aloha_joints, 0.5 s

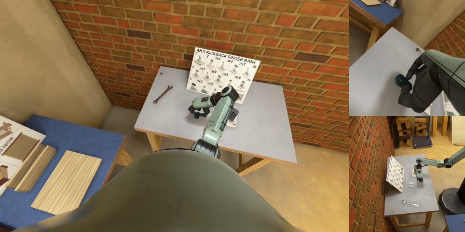R joints 25 30 68 40 -100 -91, 625 -114 907, 1 4 -100, 31 95 4, 9, tips 23 35 129, 24 73 131, 8 54 77, -13 51 68. Torso joints 743. Base. Camera 99 3 1709, 53 3 -85, 5 -100 0
[0.440, 0.519, 1.181, 0.697, -1.751, -1.585, 0.08, 0.023, 0.035, 0.129, 0.024, 0.073, 0.131, 0.008, 0.054, 0.077, -0.013, 0.051, 0.068, 0.743, 0.000, 0.000, 0.000]

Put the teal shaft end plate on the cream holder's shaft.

[0.517, 0.464, 1.411, 0.687, -1.705, -1.249, 0.00, 0.023, 0.040, 0.126, 0.026, 0.064, 0.127, 0.008, 0.054, 0.076, -0.013, 0.051, 0.068, 0.743, 0.000, 0.000, 0.000]
